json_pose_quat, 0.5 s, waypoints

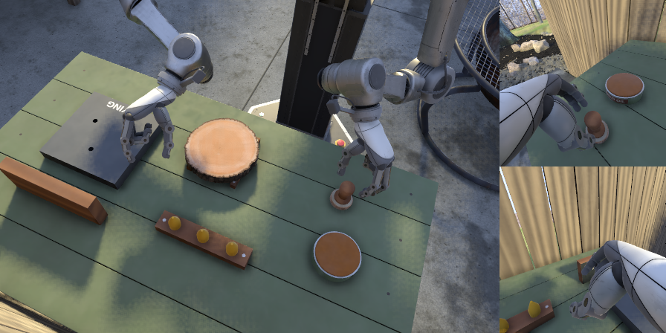R 673 -192 129, 61 33 -72, 65 -73 21, 37, tips 13 14 134, 16 87 135, 6 47 80, -11 43 71. L 512 237 80, 30 -13 -95, -38 -93 0, 52, tips 13 -16 134, 26 -85 135, 7 -85 135, -11 -43 71. Base. Camera 999 162 791, -50 -18 -85, -41 91 4
{"right": {"position": [0.673, -0.192, 0.129], "rotation": [0.036, -0.852, -0.367, -0.373], "gripper": 0.037, "thumb": [0.013, 0.014, 0.134], "index": [0.016, 0.087, 0.135], "middle": [0.006, 0.047, 0.080], "ring": [-0.011, 0.043, 0.071]}, "left": {"position": [0.512, 0.237, 0.080], "rotation": [0.033, 0.968, -0.191, 0.162], "gripper": 0.052, "thumb": [0.013, -0.016, 0.134], "index": [0.026, -0.085, 0.135], "middle": [0.007, -0.085, 0.135], "ring": [-0.011, -0.043, 0.071]}, "base": [0.000, 0.000, 0.000]}

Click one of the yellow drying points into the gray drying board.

{"right": {"position": [0.715, -0.122, 0.087], "rotation": [0.124, -0.872, -0.295, -0.371], "gripper": 0.024, "thumb": [0.014, 0.017, 0.134], "index": [0.016, 0.079, 0.135], "middle": [0.006, 0.048, 0.080], "ring": [-0.011, 0.044, 0.071]}, "left": {"position": [0.473, 0.253, 0.143], "rotation": [0.056, 0.941, -0.186, 0.276], "middle": [0.006, -0.085, 0.135]}}
